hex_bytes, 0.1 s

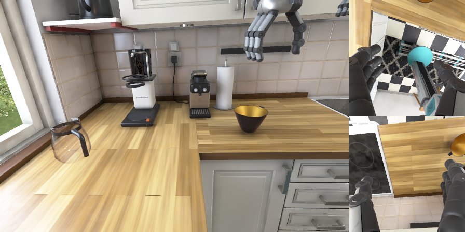R 624 -58 683, 0 100 0, -100 0 7, 126, tips 0 -75 145, 23 74 147, 0 74 147, -23 74 147. L 255 41 509, 6 100 5, 99 -7 16, 96, tips 0 60 146, 23 -54 147, 0 -54 147, -23 -54 147. Base. Camera 1238, -2 38 92, 100 5 0

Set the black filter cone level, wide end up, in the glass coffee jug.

80080080080080080000080080080080080080080080080080080080085B81888A7D784072B5C88007E380180082F80080082F80080082F800800800800
